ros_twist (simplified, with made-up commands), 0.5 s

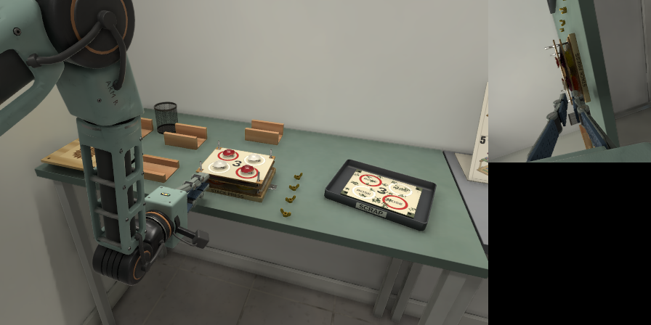R 644 20 56, 99 11 -13, -13 -1 -99, 13. Base. Camera 118 -325 478, 79 35 -51, 42 -91 1

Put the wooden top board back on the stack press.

twist: {linear: {x: -0.059, y: 0.220, z: -0.015}, angular: {x: 0.00, y: -0.07, z: 0.01}}
gripper: {position: 0.013}
cmd_vel: {linear: {x: 0.000, y: 0.000}, angular: {z: 0.000}}
